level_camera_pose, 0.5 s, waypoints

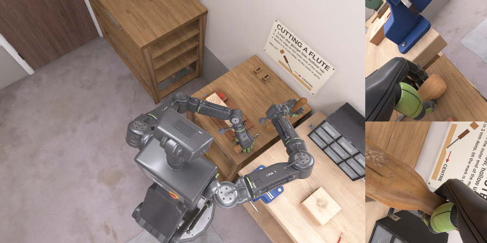R 568 1256 612, 80 56 -22, 14 19 97, 0, tips 15 45 121, 21 49 125, 6 46 123, -12 47 122, -28 48 109. L 292 1404 485, 5 100 2, -50 1 87, 32, tips 15 -23 124, 21 -71 125, 4 -69 125, -12 -65 121, -27 -67 109. Base. Camera 2278, -2 91 42, 100 2 0
R642814403580556478514519597000t500500500i500500500m500500500r500500500l500500500 L573851371505600502450501587032t500500500i500500500m500500500r500500500l500500500 B500500500

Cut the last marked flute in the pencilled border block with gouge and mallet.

R642813403580556478514519597000t507536476i496467479m499492494r500500499l500501500 L572847371505600502449501586017t503465487i499520494m501512496r500504499
